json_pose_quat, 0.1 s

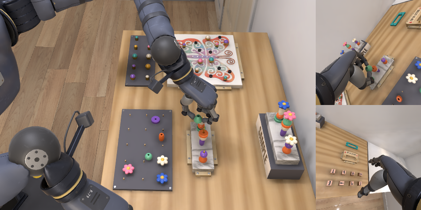R 588 -185 243, 0 0 -100, 100 0 0, 96, tips 15 -12 123, 21 106 124, 4 106 125, -13 107 122, -28 104 102. L 609 231 112, 2 0 -100, -100 1 -2, 10, tips 18 -29 107, 18 -63 108, 6 -45 64, -10 -42 58, -22 -41 52. Camera 782 -426 890, -28 62 -73, 91 41 0
{"right": {"position": [0.588, -0.185, 0.243], "rotation": [0.000, -0.707, -0.707, 0.000], "gripper": 0.096, "thumb": [0.015, -0.012, 0.123], "index": [0.021, 0.106, 0.124], "middle": [0.004, 0.106, 0.125], "ring": [-0.013, 0.107, 0.122], "little": [-0.028, 0.104, 0.102]}, "left": {"position": [0.609, 0.231, 0.112], "rotation": [0.008, -0.703, 0.711, -0.007], "gripper": 0.010, "thumb": [0.018, -0.029, 0.107], "index": [0.018, -0.063, 0.108], "middle": [0.006, -0.045, 0.064], "ring": [-0.010, -0.042, 0.058], "little": [-0.022, -0.041, 0.052]}}

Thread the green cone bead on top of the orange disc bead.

{"left": {"position": [0.624, 0.234, 0.113], "rotation": [0.010, -0.698, 0.716, -0.008], "gripper": 0.000, "thumb": [0.018, -0.032, 0.105], "index": [0.019, -0.059, 0.106], "ring": [-0.010, -0.041, 0.058], "little": [-0.021, -0.041, 0.052]}}
